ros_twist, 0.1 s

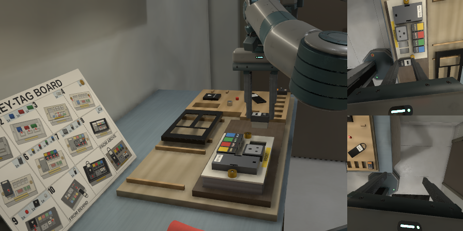R 476 -330 216, 0 0 -100, 0 -100 0, 128. L 422 349 138, 0 -1 -100, 99 13 -1, 45. Base. Camera 210 1177 469, 46 -81 -36, -88 -46 -7

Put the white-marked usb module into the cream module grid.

right_twist: {linear: {x: 0.000, y: 0.000, z: 0.000}, angular: {x: 0.00, y: 0.00, z: 0.00}}
right_gripper: {position: 0.128}
left_twist: {linear: {x: -0.011, y: 0.104, z: -0.042}, angular: {x: 0.00, y: 0.00, z: 0.00}}
left_gripper: {position: 0.031}
cmd_vel: {linear: {x: 0.000, y: 0.000}, angular: {z: 0.00}}
